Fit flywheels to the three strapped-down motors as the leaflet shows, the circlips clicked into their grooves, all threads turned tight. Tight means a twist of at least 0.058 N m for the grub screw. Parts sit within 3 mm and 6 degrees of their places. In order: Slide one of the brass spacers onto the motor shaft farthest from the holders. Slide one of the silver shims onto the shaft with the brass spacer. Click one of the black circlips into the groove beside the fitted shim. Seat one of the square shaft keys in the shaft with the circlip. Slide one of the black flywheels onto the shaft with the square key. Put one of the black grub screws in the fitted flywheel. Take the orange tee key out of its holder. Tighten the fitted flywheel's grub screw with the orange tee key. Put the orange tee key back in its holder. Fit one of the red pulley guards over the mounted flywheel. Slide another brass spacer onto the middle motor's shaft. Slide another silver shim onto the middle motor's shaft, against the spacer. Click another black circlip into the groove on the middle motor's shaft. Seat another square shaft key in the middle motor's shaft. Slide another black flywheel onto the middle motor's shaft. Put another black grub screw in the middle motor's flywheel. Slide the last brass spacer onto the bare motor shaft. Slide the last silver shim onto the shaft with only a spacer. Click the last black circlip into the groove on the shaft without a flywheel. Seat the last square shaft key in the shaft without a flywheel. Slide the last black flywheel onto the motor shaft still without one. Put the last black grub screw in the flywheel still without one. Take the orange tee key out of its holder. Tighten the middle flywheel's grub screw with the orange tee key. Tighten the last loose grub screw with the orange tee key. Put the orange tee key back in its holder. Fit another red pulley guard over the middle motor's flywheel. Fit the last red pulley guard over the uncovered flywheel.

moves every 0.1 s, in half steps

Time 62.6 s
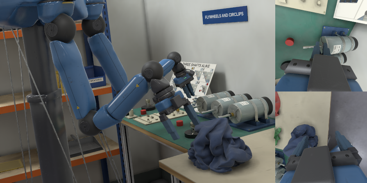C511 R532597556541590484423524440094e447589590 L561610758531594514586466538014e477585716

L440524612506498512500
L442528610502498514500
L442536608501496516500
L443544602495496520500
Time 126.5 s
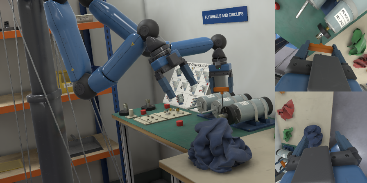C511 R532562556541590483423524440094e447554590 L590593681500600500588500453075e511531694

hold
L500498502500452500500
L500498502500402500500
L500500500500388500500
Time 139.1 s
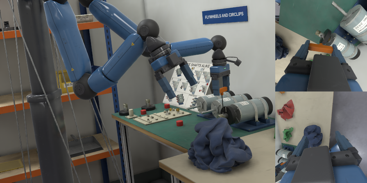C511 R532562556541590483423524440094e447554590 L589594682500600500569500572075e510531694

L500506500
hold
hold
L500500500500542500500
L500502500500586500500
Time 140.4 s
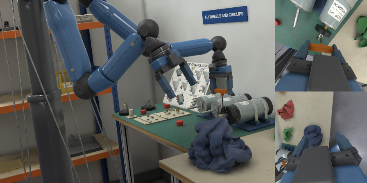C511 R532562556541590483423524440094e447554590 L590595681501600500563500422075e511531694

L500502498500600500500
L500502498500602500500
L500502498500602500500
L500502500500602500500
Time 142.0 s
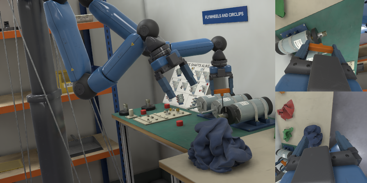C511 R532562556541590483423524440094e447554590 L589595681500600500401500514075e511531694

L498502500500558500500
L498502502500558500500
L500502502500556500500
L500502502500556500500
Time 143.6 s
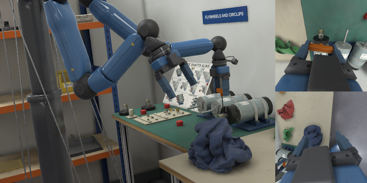C511 R532562556541590483423524440094e447554590 L589595681500600500471500596075e511531694

L500492500
L498490500
L498492500
L500496500
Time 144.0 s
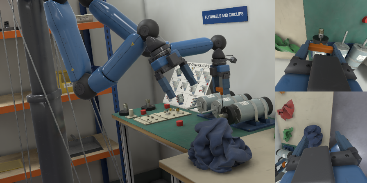C511 R532562556541590483423524440094e447554590 L589593681500600500467500595075e510531694

hold
hold
hold
L500498500500454500500
L500500500500408500500
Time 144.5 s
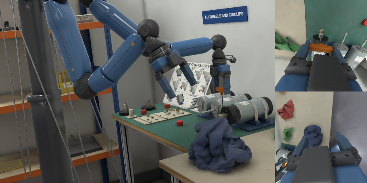C511 R532562556541590483423524440094e447554590 L589593681500600500454500589075e511531694

L498500498500396500500
L500500498500396500500
L500500500500394500500
L500498500500394500500
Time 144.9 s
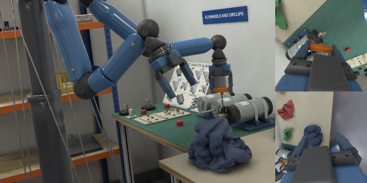C511 R532562556541590483423524440094e447554590 L589593681500600500404500527075e510531694

L500498500500394500500
L500500500500394502500
L500500500500394502500
L502500500500402500500
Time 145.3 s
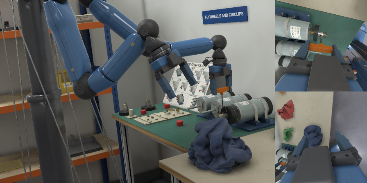C511 R532562556541590483423524440094e447554590 L589593681500600500414499448075e511531694

L500504500500440500500
L500508500500480500500
hold
hold
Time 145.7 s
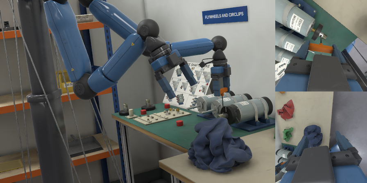C511 R532562556541590483423524440094e447554590 L590595681500600500431500427075e511530694

L498500500500500500500
hold
hold
L500500500500524500500
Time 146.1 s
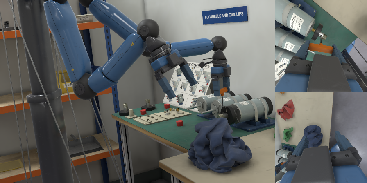C511 R532562556541590483423524440094e447554590 L590595681500600500432500427075e511531694

L498502500500548500500
L498502500500556500500
L498502500500556500500
L500500500500478500500
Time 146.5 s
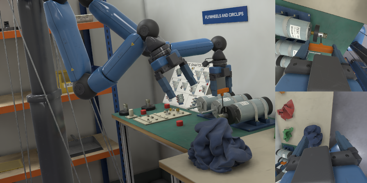C511 R532562556541590483423524440094e447554590 L590595681500600499409500458075e511531694

hold
hold
hold
hold
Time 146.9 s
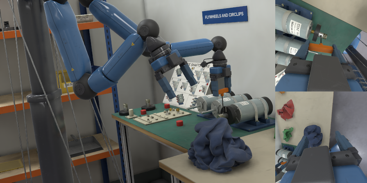C511 R532562556541590483423524440094e447554590 L590595681500600500419500441075e511531694

L498498500500524500500
L498498500500550500500
L498498500500558500500
L498498500500558500500
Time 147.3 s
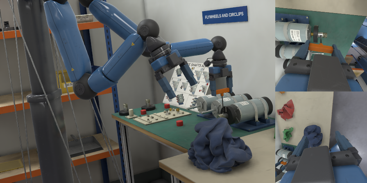C511 R532562556541590483423524440094e447554590 L589595681500600499404500472075e510531694

L500498500500488500500
hold
hold
hold
hold
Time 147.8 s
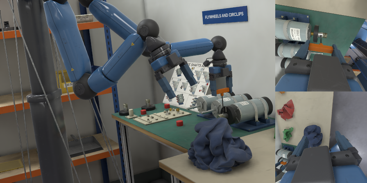C511 R532562556541590483423524440094e447554590 L589595681500600499407500462075e511531694

L498500500500482500500
L498498500500468500500
L498496500500478500500
L498494500
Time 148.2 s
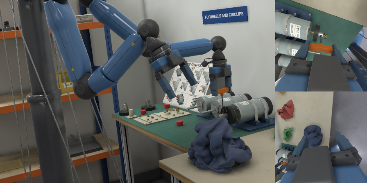C511 R532562556541590483423524440094e447554590 L589595681501600500414500449075e510531694

L498490500
L498488500
hold
hold
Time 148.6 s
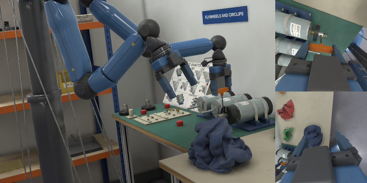C511 R532562556540590483423524440094e447554590 L590594681500600499414500448075e510531694

hold
hold
hold
hold
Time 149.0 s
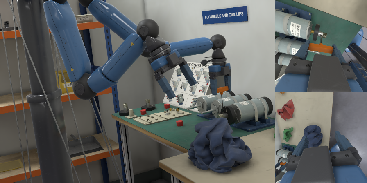C511 R532562556541590483423524440094e447554590 L589593681500600500414500449075e510531694

hold
L498482506500498500500
L495466518500494498500
L484470551500488494500
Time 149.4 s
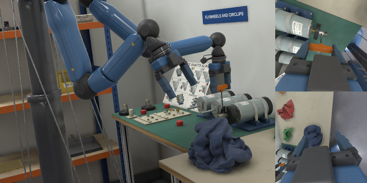C511 R532562556541590484423524440094e447554590 L589590683501600500415501447075e509532695

L473484585500478492500
L466494609498470492500
L460500619498464492500
L456500622500460494500
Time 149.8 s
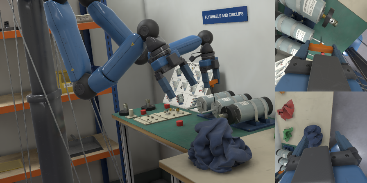C511 R532562556541590484423524440094e447554590 L582587705508600499429505430075e498541704

L452500620502456494500
L448498618500452494500
L444498616500450494500
L440498614500446496500
